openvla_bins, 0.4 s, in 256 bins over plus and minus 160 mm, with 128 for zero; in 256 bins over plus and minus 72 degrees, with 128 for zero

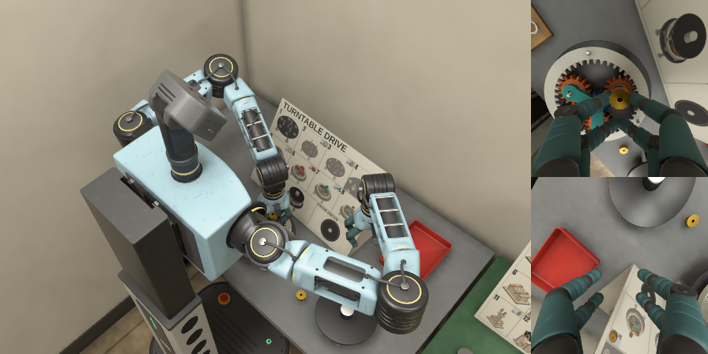R 268 161 1332, 4 62 79, -100 4 2, 46, tips 19 -31 131, 19 31 131, -19 31 131, -19 -31 131. L 26 121 1427, 4 61 79, 96 -24 13, 20, tips 19 18 130, 19 -18 131, -19 -6 127, -19 5 126. Base. Camera 1310, -4 -61 -79

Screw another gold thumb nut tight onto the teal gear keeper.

128 128 128 128 128 128 105 128 128 128 128 128 128 128 128 128 128 128 128 117 125 131 131 179 194 11 128 128 128 128 128 128 128 128 128 128 128 128 128 128 128
